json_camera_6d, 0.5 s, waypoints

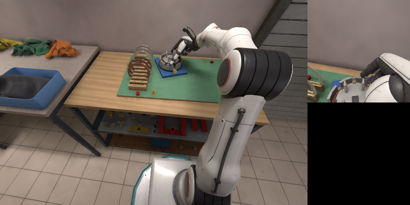R 125 -313 825, -57 43 70, 15 -78 61, 96, tips 22 -13 176, 21 144 178, 9 64 88, -15 61 79, -31 60 72. Base. Head 5 52. Camera 1313, 0 -62 -78
{"arm": {"position": [0.125, -0.313, 0.825], "rotation": [-0.809, -0.449, -0.379, 0.150, -0.781, 0.606], "gripper": 0.096, "thumb": [0.022, -0.013, 0.176], "index": [0.021, 0.144, 0.178], "middle": [0.009, 0.064, 0.088], "ring": [-0.015, 0.061, 0.079], "little": [-0.031, 0.060, 0.072]}, "base": [0.000, 0.000, 0.000], "head": [0.093, 0.900]}

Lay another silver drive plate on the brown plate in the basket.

{"arm": {"position": [0.125, -0.313, 0.825], "rotation": [-0.809, -0.449, -0.379, 0.150, -0.782, 0.605], "gripper": 0.099, "thumb": [0.022, -0.015, 0.175], "index": [0.021, 0.148, 0.176], "middle": [0.009, 0.061, 0.100], "ring": [-0.014, 0.058, 0.086], "little": [-0.031, 0.056, 0.077]}, "base": [0.000, 0.000, 0.000], "head": [0.093, 0.900]}
